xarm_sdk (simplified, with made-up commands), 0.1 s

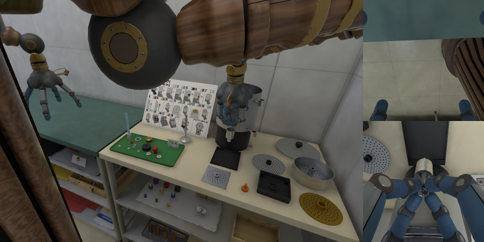R 555 -344 202, 21 -5 -98, 73 68 12, 14, tips 0 -17 178, 17 -1 178, 0 16 178, -16 0 178. L 354 474 189, 1 0 -100, 68 -74 0, 195, tips 0 110 179, 110 0 179, 0 -110 179, -110 0 179. Base. Camera -147 -403 548, 82 34 -46, 39 -92 2
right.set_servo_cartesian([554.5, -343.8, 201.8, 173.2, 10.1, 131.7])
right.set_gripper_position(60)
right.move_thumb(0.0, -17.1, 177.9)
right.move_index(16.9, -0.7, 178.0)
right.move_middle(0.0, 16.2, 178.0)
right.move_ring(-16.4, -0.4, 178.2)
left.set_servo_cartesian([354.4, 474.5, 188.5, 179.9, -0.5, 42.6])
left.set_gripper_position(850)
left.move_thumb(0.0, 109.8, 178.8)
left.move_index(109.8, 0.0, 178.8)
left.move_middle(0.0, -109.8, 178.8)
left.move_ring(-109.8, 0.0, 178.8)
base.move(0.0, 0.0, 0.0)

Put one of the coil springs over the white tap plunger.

right.set_servo_cartesian([554.6, -344.1, 187.6, 173.2, 10.2, 131.7])
right.set_gripper_position(0)
right.move_thumb(0.0, -11.5, 174.4)
right.move_index(8.7, -1.3, 173.8)
right.move_middle(-0.3, 7.6, 173.4)
right.move_ring(-6.6, 0.5, 173.2)
left.set_servo_cartesian([354.2, 474.5, 188.6, 179.8, -0.5, 42.6])
base.move(0.1, 0.0, 0.0)
